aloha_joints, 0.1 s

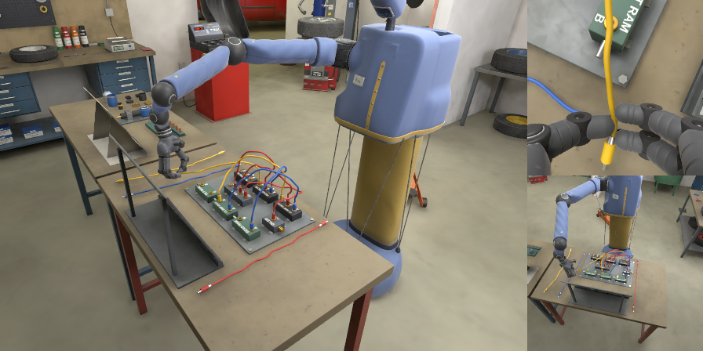R joints 97 22 -117 48 -73 34 98, 1005 -252 51, -8 23 -97, 93 36 1, 0, tips 0 -12 158, 15 8 160, -15 10 159. Torso joints 697. Base. Camera 1511 997 830, -52 -68 -51, -80 60 1
[1.688, 0.376, -2.039, 0.842, -1.274, 0.600, 1.704, 0.00, 0.000, -0.012, 0.158, 0.015, 0.008, 0.160, -0.015, 0.010, 0.159, 0.697, 0.000, 0.000, 0.000]

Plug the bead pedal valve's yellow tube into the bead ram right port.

[1.695, 0.377, -2.032, 0.846, -1.281, 0.607, 1.705, 0.00, 0.000, -0.003, 0.153, 0.015, 0.001, 0.156, -0.015, 0.004, 0.156, 0.697, 0.000, 0.000, 0.000]
